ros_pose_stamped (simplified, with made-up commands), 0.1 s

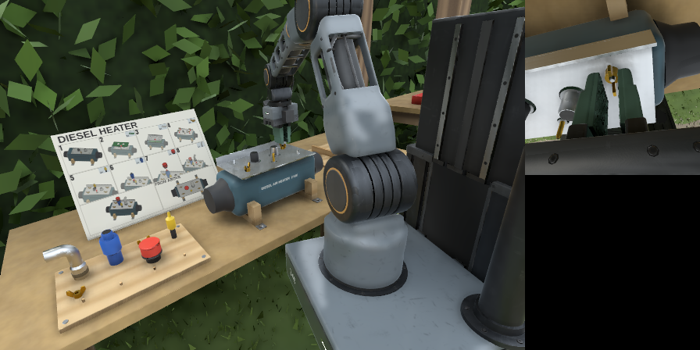R 74 -462 164, -1 3 -100, -94 -34 0, 14. Base. Camera 308 394 429, -17 -90 -40, -97 22 -8
pose: {position: {x: 0.0740, y: -0.4620, z: 0.1640}, orientation: {x: -0.820, y: 0.572, z: 0.010, w: 0.008}}
gripper: {position: 0.0140}
base: {forward: 0.0000, left: 0.0000, turn_left: 0.000}

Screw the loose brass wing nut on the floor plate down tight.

pose: {position: {x: 0.0741, y: -0.4626, z: 0.1641}, orientation: {x: -0.821, y: 0.571, z: 0.003, w: 0.002}}
